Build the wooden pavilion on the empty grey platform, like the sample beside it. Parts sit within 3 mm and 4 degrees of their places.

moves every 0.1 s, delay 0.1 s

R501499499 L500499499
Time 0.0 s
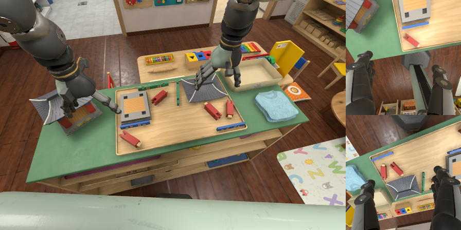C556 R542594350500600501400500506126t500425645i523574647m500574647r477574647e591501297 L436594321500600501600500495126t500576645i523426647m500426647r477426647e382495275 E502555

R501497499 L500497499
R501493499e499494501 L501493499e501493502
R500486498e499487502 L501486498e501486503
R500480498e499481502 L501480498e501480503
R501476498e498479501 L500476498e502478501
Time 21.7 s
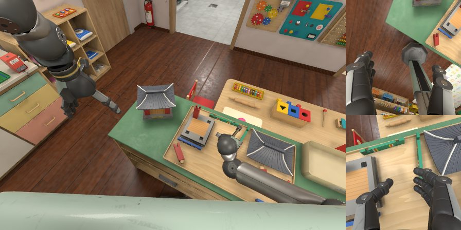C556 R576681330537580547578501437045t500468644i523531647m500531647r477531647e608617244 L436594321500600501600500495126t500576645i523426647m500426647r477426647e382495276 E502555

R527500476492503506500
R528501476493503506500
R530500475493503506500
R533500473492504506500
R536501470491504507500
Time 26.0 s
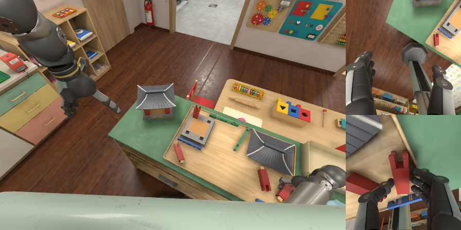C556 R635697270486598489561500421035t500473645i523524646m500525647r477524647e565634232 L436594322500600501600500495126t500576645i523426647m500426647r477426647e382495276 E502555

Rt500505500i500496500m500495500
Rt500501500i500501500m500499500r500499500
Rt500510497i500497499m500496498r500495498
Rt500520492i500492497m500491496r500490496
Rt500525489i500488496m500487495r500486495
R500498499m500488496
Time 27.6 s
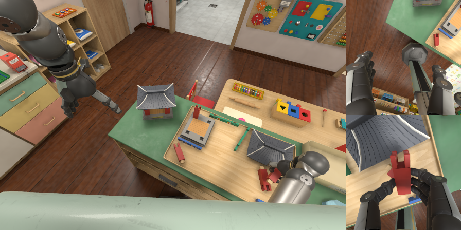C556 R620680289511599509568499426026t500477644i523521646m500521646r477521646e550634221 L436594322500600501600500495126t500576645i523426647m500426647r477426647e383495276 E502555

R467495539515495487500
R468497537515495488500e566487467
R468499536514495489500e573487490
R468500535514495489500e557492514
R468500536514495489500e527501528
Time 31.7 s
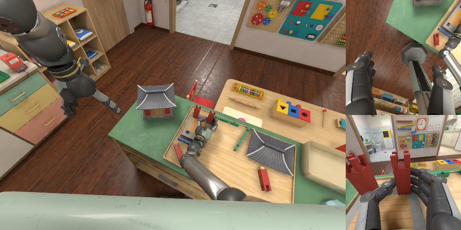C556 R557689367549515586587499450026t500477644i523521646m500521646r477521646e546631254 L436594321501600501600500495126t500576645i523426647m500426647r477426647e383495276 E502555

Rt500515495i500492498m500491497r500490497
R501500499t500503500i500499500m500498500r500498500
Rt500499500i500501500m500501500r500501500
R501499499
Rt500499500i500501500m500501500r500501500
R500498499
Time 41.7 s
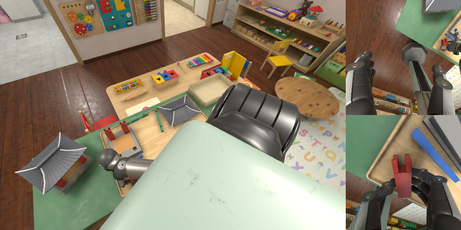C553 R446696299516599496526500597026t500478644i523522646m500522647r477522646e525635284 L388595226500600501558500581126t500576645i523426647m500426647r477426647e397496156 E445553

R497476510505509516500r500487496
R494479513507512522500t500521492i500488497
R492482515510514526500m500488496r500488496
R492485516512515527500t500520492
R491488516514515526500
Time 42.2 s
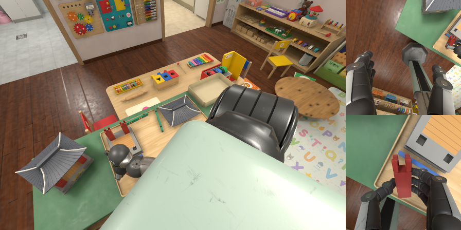C553 R442685305480598510544500590026t500478644i523522646m500522647r477522647e538635283 L388595226500600501558499581126t500576645i523426647m500426647r477426647e397496156 E445553

R490490515515515525500i500489496e526492535
R490492515516515525500e513493532
R491493515517515524500
R491493515519514522500
R491494514521514520500
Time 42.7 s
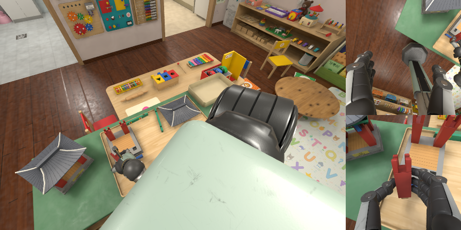C553 R435680314448572546567501574026t500478644i523522646m500522647r477522646e549632293 L387595226500600501558500581126t500576645i523426647m500426647r477426647e397496156 E445553

R490496513521515519500
R489498513522515518500e469507476
R490500512520512515500e466506476
R491501511517510512500e468503472
R494503507512507509500e474501473
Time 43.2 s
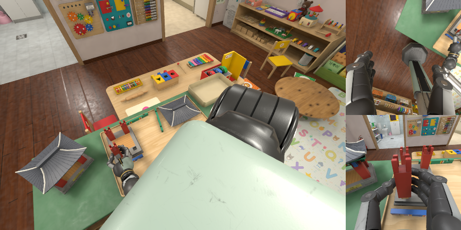C553 R430678323447530579583499556026t500478644i523522646m500522647r477522646e537635283 L388595226500600501558500581126t500576645i523426647m500426647r477426647e397496157 E445553

R497503504508505506500e480500479
R500504502504503503500e488500486
R501503501502501501500e494499490
R501502500e497499494
R501501500
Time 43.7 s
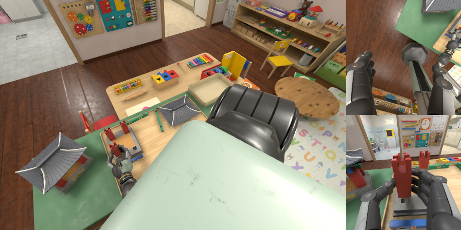C553 R429680325451517585587500550026t500478644i523522646m500522647r477522646e529635273 L388595226500600501558500581126t500576645i523426647m500426647r477426647e397496157 E445553

R501500501
hold
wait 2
R501500500500501500500
R501503500501501500500
R500505500501501501500
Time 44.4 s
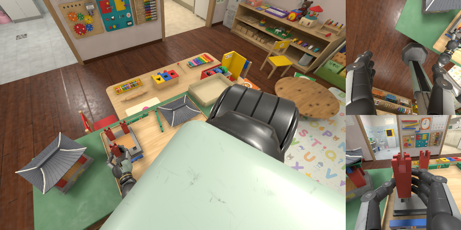C553 R428681325451517585587500550026t500478644i523522646m500522647r477522646e528635272 L388595226500600501558500581126t500576645i523426647m500426647r477426647e397496157 E445553

R500505499501501501500e492499491
R500505498501501500500e493499490
R502505498e495499492
R501504500e497499495
R501505500
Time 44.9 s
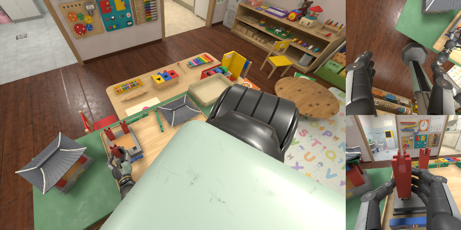C553 R428684324452515587588499548026t500478644i523522646m500522647r477522646e525635268 L388595226500600501558500581126t500576645i523426647m500426647r477426647e397496157 E445553

R501505500
R501504500
R501504501
R501504500
R502505500
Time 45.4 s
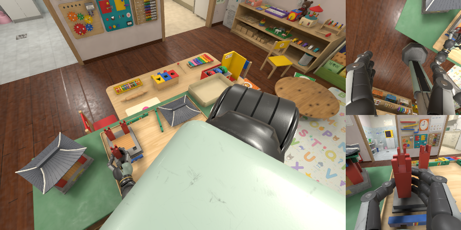C553 R428686325452516587588499548026t500478644i523522646m500522646r477522646e523634267 L388595226500600501558500581126t500576645i523426647m500426647r477426647e397496157 E445553

R502505500
R501504501
hold
hold
hold
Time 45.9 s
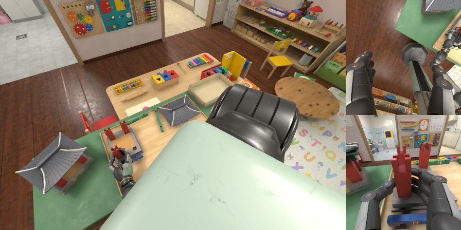C553 R428688325452515587588499548026t500478644i523522646m500522646r477522646e521634267 L388595227500600501558499581126t500576645i523426647m500426647r477426647e397496157 E445553

R501501500t500517494i500490497m500490497r500490497
Rt500507498i500496499m500496499r500496499
R501500500t500499500i500501500m500501500r500500501
Rr500501500
R501499500t500499500i500501500m500501500
Ri500501500r500501500
R503498498t500498500i500502500m500502500r500502500
R505495494t500494500i500506500m500506500r500506500
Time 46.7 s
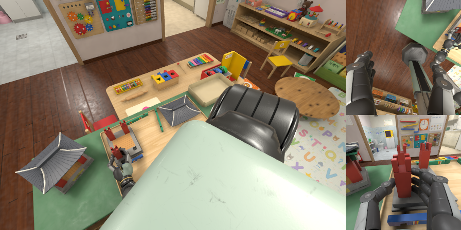C553 R428688324452516587588499548031t500475645i523524646m500524647r477524647e522634267 L388595226500600501558500581126t500576645i523426647m500426647r477426647e397496157 E445553

R509488487t500488500i500509500m500509500r500509500
R514482484499499500500t500491500
R520484495496491498500
R525490508493482495500
R528495515492476493500e576491564
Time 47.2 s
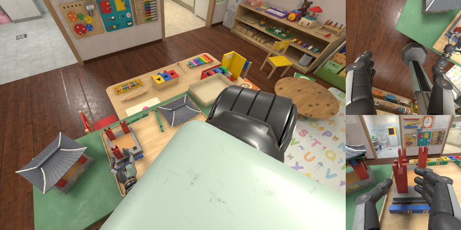C553 R435682320445521581583499556049t500466645i523533647m500532647r477532647e535634268 L388595227500600501558499581126t500576645i523426647m500426647r477426647e398496157 E445553

R527497515492475492500e568480571
R526498515492475491500
R526498514492474490500
R526498514494474490500
R527499515495473489500
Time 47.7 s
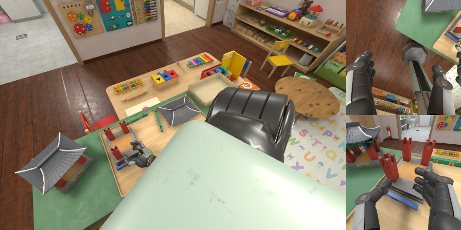C553 R448681326421542545549499587050t500465645i523533646m500533647r477533647e569622303 L387595226500600501558500581126t500576645i523426647m500426647r477426647e397496156 E445553

R527500516496472488500
R528500517497472487500
R528500517498472486500
R528499518499471485500
R529499519501469485500
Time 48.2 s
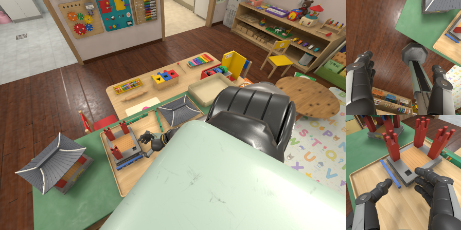C553 R463682333423563501500498600050t500465645i523533646m500533647r477533647e578592337 L387595226500600501558500581126t500576645i523426647m500426647r477426647e397496156 E445553

R530500519503468485500
R530501518505468485500
R531500519507467485500
R531500519509466486500
R531500519511466487500
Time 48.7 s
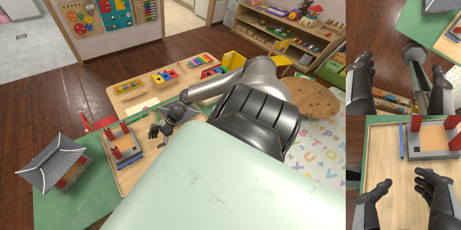C553 R480683343454584470444498583050t500465645i523533646m500533647r477533647e572576350 L387595226500600501558500581126t500576645i523426647m500426647r477426647e397496156 E445553

R531501518513465488500
R531501518515464490500
R532502517516463492500
R533503516518463494500
R535503516519463496500
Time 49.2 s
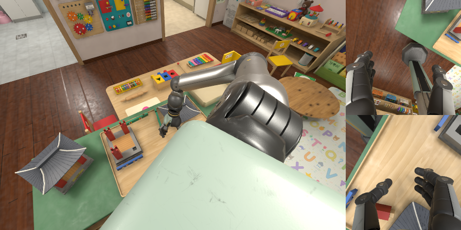C553 R500684353491597477405499530050t500465645i523533646m500533647r477533647e566575353 L388595226500600501558500581126t500576645i523426647m500426647r477426647e397496156 E445553

R536503516519463499500
R537503516519463502500
R538504516519463504500
R537504516517464507500
R535505515515466509500
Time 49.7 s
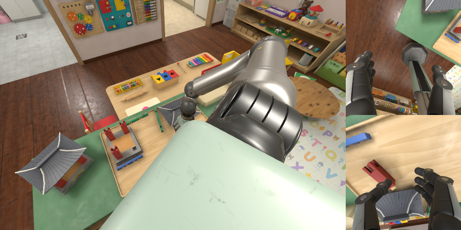C553 R520686362496600509408500462050t500465645i523533646m500533647r477533647e574562353 L388595226500600501558500581126t500576645i523426647m500426647r477426647e397496156 E445553

R532504514514470510500
R527504512511474509500
R520503509508481507500
R513503506505488505500
R506502502502494503500
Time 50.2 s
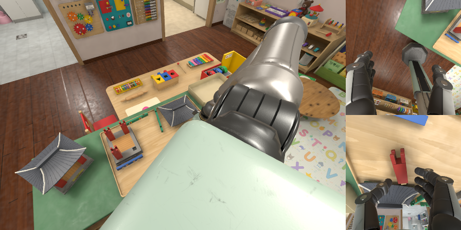C553 R533688369476595521435500424050t500465645i523533646m500533647r477533647e578549352 L387595226500600501558500581126t500576645i523426647m500426647r477426647e397496156 E445553

hold
R500499499
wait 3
R499499498
hold
hold
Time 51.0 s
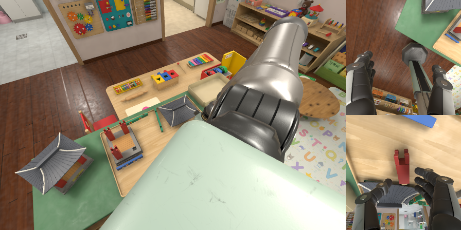C553 R534689370473594521438500422050t500465645i523533646m500533647r477533647e578549351 L387595226500600501558500581126t500576645i523426647m500426647r477426647e397496156 E445553

hold
R499505500
R498511500
R498516500
R499518499
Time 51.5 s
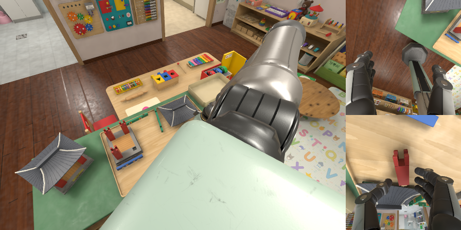C553 R533691370473594521438500422050t500465645i523533646m500533647r477533647e578551351 L387595226500600501558500581126t500576645i523426647m500426647r477426647e397496156 E445553

R500516499
R500510499
R500504499
hold
hold
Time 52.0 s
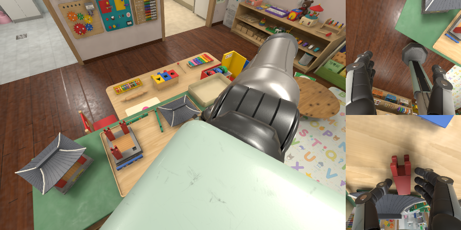C553 R533698370473594521438500422050t500465645i523533646m500533647r477533647e578559351 L387595226500600501558500581126t500576645i523426647m500426647r477426647e397496156 E445553

Rt500501500i500498500m500498500r500498500
Rt500505500i500495500m500494500r500494500
Rt500508500i500492500m500491500r500491500
Rt500511500i500489500m500489500r500489500
Rt500510500i500490500m500495500r500494500
Rt500504500i500495500m500494500r500494500
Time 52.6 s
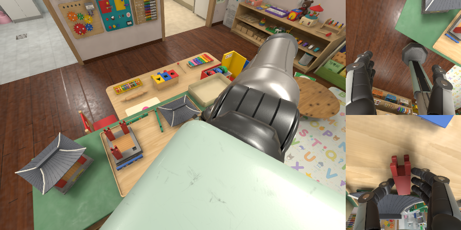C553 R533698370473594521438500422034t500473645i523525647m500524647r477524647e578559351 L387595226500600501558500581126t500576645i523426647m500426647r477426647e397496156 E445553

Ri500496500
Rt500509497i500496498m500494498r500494498
Rt500519493i500491497m500491497r500490496
Rt500525490i500488496m500488496r500487496
Rm500489496r500488496
R500493499m500488496r500487496
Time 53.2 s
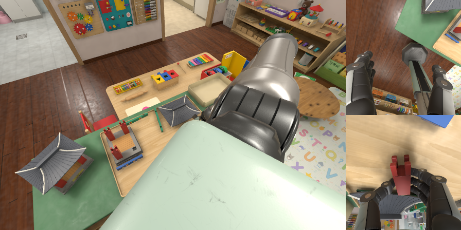C553 R533698370473594521438500422027t500476644i523521646m500521646r477521646e578559351 L387595226500600501558500581126t500576645i523426647m500426647r477426647e397496156 E445553

R499486498500501500500
R494478496498504498500t500522491
R486474494495509494500r500488496
R475477491491515491500
R466482488488520488500m500489496
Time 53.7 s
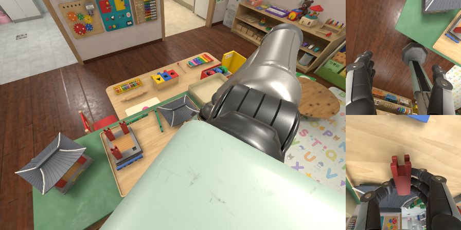C553 R530690369478596519433500426026t500477644i523521646m500521646r477521646e578552352 L387595226500600501558500581126t500576645i523426647m500426647r477426647e396496156 E445553

R463486487485523487500
R461488488483525488500t500521492
R461489488481526490500
R460490486480526491500e462546506
R459492485479526493500
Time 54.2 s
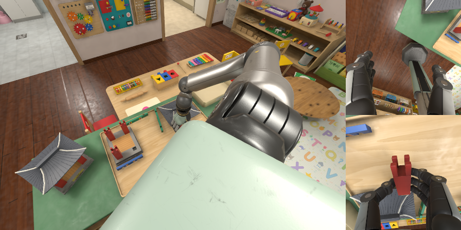C553 R512684363501600496408499461027t500477644i523521646m500521646r477521646e570569354 L387595226500600501558500581126t500576645i523426647m500426647r477426647e397496156 E445553

R459493485478526495500e458531505
R459494484477527497500e461519506
R460494485478527499500e467509506
R462495486479526502500e475505504
R463496486479525504500e483506500
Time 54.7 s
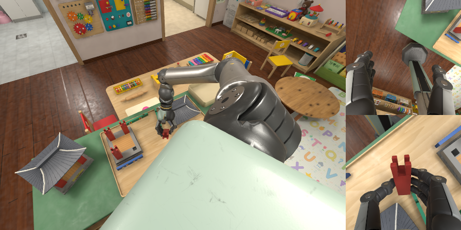C553 R490680354495590456401500511027t500477644i523521646m500521646r477521646e551582357 L388595226500600501558500581126t500576645i523426647m500426647r477426647e397496156 E445553

R464497486480525507500e492512496
R465498485481525508500e502517491
R466499484482525510500e510520488
R466499484483525512500
R467500485485525513500
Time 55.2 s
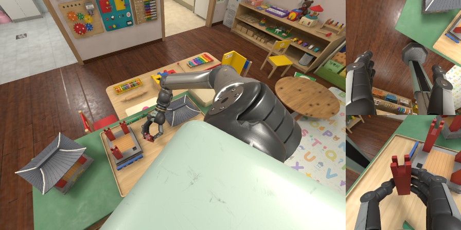C553 R469679347459566437416500555027t500477644i523521646m500521646r477521646e548588354 L388595226500600501558500581126t500576645i523426647m500426647r477426647e397496156 E445553

R468501484486524514500
R474501487490520512500
R480501490493516510500
R486501494496511508500
R492501495497507505500
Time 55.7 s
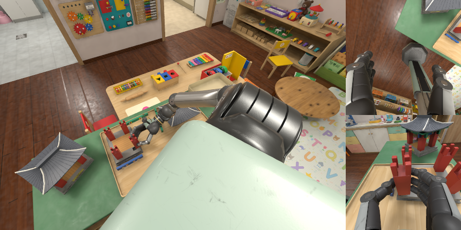C553 R452679340425540448443500582027t500477644i523521646m500521646r477521646e557601343 L388595226500600501558500581126t500576645i523426647m500426647r477426647e397496156 E445553

R496501497499504503500
R498501498500503502500
hold
hold
R500499499500500500500
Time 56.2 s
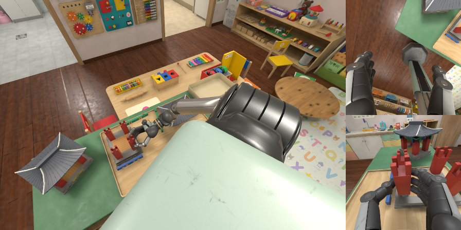C553 R449680339418534453450499587027t500477644i523521646m500521646r477521646e558605339 L388595226500600501558500581126t500576645i523426647m500426647r477426647e397496156 E445553

hold
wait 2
R501501499
R500503498500501500500
R499504498501502500500
R499504498501502501500
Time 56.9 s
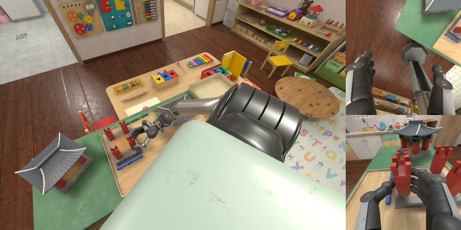C553 R449681339418534454451500587027t500477644i523521646m500521646r477521646e558606338 L388595226500600501558500581126t500576645i523426647m500426647r477426647e397496156 E445553

R500504499501501501500
R500505499
R500504499
R500504499
R501506499
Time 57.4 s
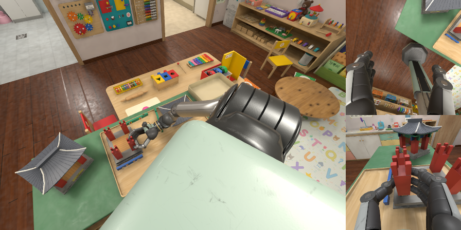C553 R448684339417534455452498588026t500477644i523521646m500521646r477520646e557607337 L388595226500600501558500581126t500576645i523426647m500426647r477426647e397496156 E445553

R500505499
R500504499
R500504499
R500504498
R500504498
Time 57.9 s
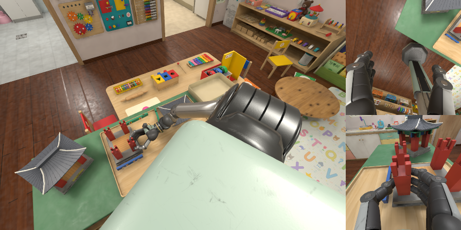C553 R448687339417534455452498588026t500477644i523521646m500521646r477521646e555609337 L388595226500600501558500581126t500576645i523426647m500426647r477426647e397496156 E445553

R501504499
hold
R500499499t500522491m500489497
hold
hold
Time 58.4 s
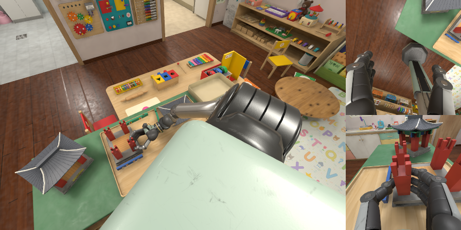C553 R448687339417534455452498588027t500477644i523521646m500521646r477520646e554609337 L387595226500600501558500581126t500576645i523426647m500426647r477426647e397496156 E445553

hold
hold
hold
R500499498t500511496i500494498m500494498r500494498
Rt500499500i500499500m500499500r500499500
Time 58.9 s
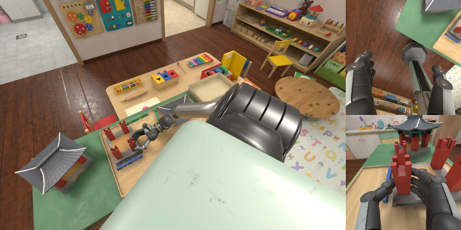C553 R448687339417534455452498588027t500477644i523521646m500521646r477521646e555609337 L388595226500600501558500581126t500576645i523426647m500426647r477426647e397496156 E445553

R500498498i500501500m500501500r500501500
hold
R500498499t500500499i500501500m500501500r500501500
R501497499t500499500i500501500m500501500r500501500
R503497501t500495500i500505500m500506500r500505500
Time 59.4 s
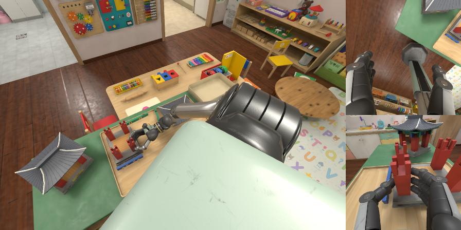C553 R448687339417534455452498588031t500474644i523523647m500523647r477523647e555609337 L388595226500600501558500581126t500576645i523426647m500426647r477426647e397496156 E445553

R507496503t500491501i500508500m500508500r500509500
R514489506t500493501r500508500
R519482510501499499500t500496501r500505500
R517484518504491494500t500499500
R513491524507483489500
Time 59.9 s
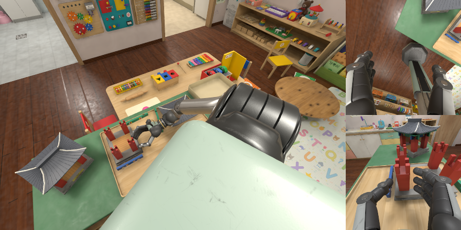C553 R455682342419536454450498587045t500467645i523530647m500530647r477531647e560605338 L388595226500600501558500581126t500576645i523426647m500426647r477426647e397496156 E445553

R510496528510480488500
R510499527511479488500
R510500526513478488500
R511500527514477488500
R512500528516476489500
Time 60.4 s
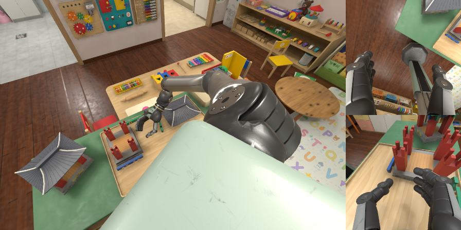C554 R461681356450561439422498562046t500468645i523531647m500531647r477531647e541592354 L388595226500600501558500581126t500576645i523426647m500426647r477426647e397496156 E445553

R512501530519474490500
R513502531521472491500
R513502533522472492500e459474504
R514504533523472494500e477474505
R516505533523472497500e492480505
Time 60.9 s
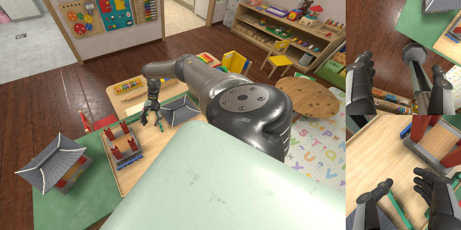C553 R470683374490587451402499518046t500468645i523531647m500531647r477531647e515580359 L388595226500600501558500581126t500576645i523426647m500426647r477426647e398496156 E445553

R516507530522473500500e505488505
R515507527520475502500
R512507521516481502500
R507506515511487502500
R504505508507492501500
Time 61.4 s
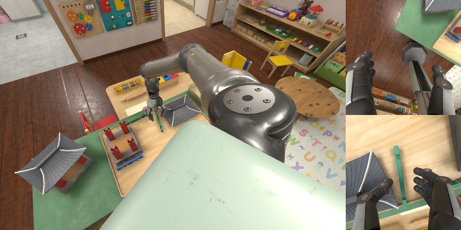C553 R477688389504598483403500474046t500468645i523531647m500531647r477531647e518572362 L388595226500600501558500581126t500576645i523426647m500426647r477426647e397496155 E445553

R502502502503497501500
hold
hold
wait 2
R501499499
hold
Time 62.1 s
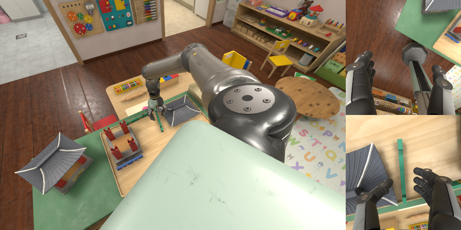C553 R478689391504599487405500470046t500468645i523531647m500531647r477531647e520572362 L388595226500600501558500581126t500576645i523426647m500426647r477426647e397496156 E445553

hold
R501498499
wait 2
R502500499t500503500i500496500m500496500r500496500
R502501500t500505500i500495500m500495500r500495500
R502502500500501500500i500495500m500495500r500495500
R501502499t500505500i500495500m500495500r500495500
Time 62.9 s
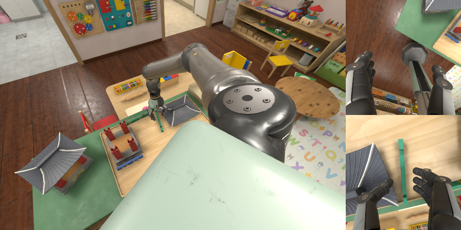C553 R479689391504599487405500470042t500469645i523528647m500528647r477529647e521572362 L388595226500600501558500581126t500576645i523426647m500426647r477426647e397496156 E445553

R501501499t500501500i500499500m500499500r500499500
R500501499t500507498i500496499m500496499r500496499
R500501499t500501500i500499500m500499500r500499500
R501502499t500504500i500498500m500498500r500498500
R501502499t500510497i500495499m500494499r500494499
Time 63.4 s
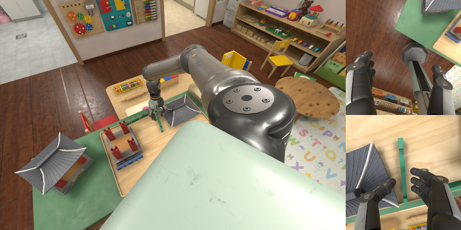C553 R478691391504599486404500471031t500475644i523523646m500523646r477524646e520573362 L388595226500600501558500581126t500576645i523426647m500426647r477426647e397496156 E445553

R501501498t500500501i500499500m500499500r500499500
R501501499m500501500
R501501499i500502501
R500501499
R500502499t500499500
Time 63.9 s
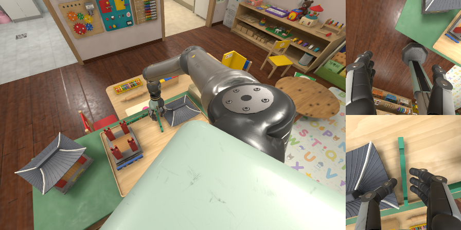C553 R479692391504599486404500471028t500476645i523522646m500522646r477522646e519574362 L388595226500600501558500581126t500576645i523426647m500426647r477426647e397496156 E445553

R501510499
R501516499
R501516498
R500510499
hold
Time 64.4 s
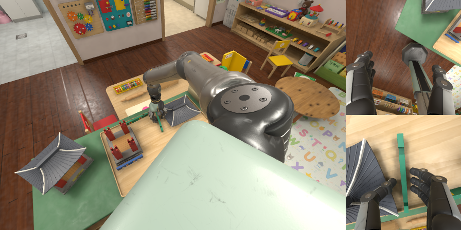C553 R479698391504599486404500471030t500475645i523523647m500523646r477522646e516578360 L388595226500600501558500581126t500576645i523426647m500426647r477426647e397496156 E445553

R501500499
hold
hold
Rt500502500i500498500m500499500r500499500
Rt500505500i500495500m500496500r500496500
hold
